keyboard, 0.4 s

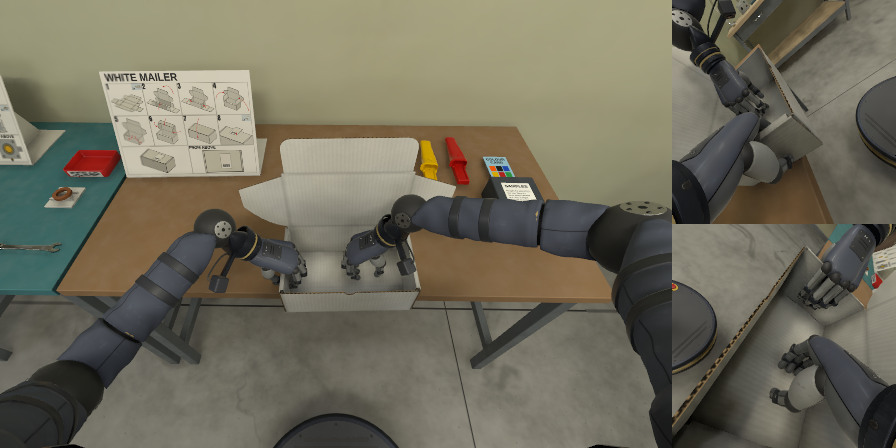R 74 660 367, 18 98 0, -98 18 2, 32, tips 16 23 125, 21 69 126, 4 70 125, -12 71 122, -28 73 109. L -112 644 333, 2 100 0, -100 2 -2, 4, tips 16 -38 122, 21 -57 124, 4 -58 123, -12 -60 120, -27 -60 109. Base. Head 0 52. Camera 1481, 0 79 62, 100 0 0

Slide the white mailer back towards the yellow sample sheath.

R> z11 index 0 1 -1 L> d2 f3 w1 j5 x4 thumb 0 -1 0 index 0 -1 1 ring 0 1 0
